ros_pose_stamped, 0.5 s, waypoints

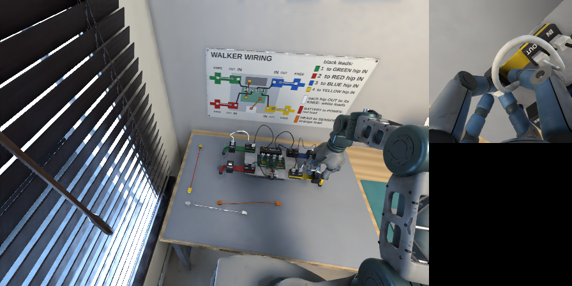R 553 -154 105, 0 -1 -100, 100 5 0, 2, tips 0 -13 157, 28 0 160, 0 8 155, -28 0 161. Base. Camera 15 179 807, 65 13 -75, 19 -98 0
pose: {position: {x: 0.5529, y: -0.1540, z: 0.1054}, orientation: {x: 0.690, y: 0.724, z: -0.002, w: 0.002}}
gripper: {position: 0.0019}
thumb: {thumb_x: 0.0000, thumb_y: -0.0134, thumb_z: 0.1571}
index: {index_x: 0.0281, index_y: 0.0000, index_z: 0.1603}
middle: {middle_x: 0.0000, middle_y: 0.0075, middle_z: 0.1545}
ring: {ring_x: -0.0276, ring_y: 0.0000, ring_z: 0.1609}
base: {forward: 0.0000, left: 0.0000, turn_left: 0.000}

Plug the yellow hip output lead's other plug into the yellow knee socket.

pose: {position: {x: 0.5520, y: -0.1551, z: 0.0912}, orientation: {x: 0.690, y: 0.724, z: -0.003, w: 0.000}}
gripper: {position: 0.0000}
thumb: {thumb_x: 0.0000, thumb_y: 0.0078, thumb_z: 0.1448}
index: {index_x: 0.0277, index_y: 0.0000, index_z: 0.1604}
middle: {middle_x: 0.0000, middle_y: -0.0218, middle_z: 0.1321}
ring: {ring_x: -0.0273, ring_y: 0.0000, ring_z: 0.1608}
